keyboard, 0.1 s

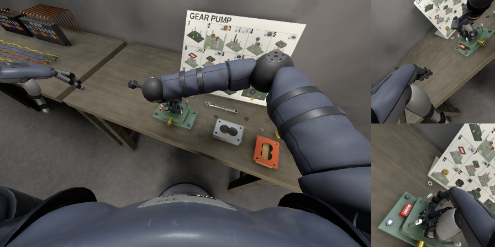R -67 472 392, 0 100 1, 38 -1 93, 46, tips 15 16 125, 24 78 125, 6 76 125, -10 42 58, -22 40 52. L -391 311 290, 0 100 0, -52 0 -86, 96, tips 15 12 123, 21 -106 124, 4 -106 125, -13 -107 122, -28 -104 102. Base. Head 1 58. Camera 1404, 0 85 52, 100 0 0

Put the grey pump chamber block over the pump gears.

R> r6 s1 little 0 -1 0
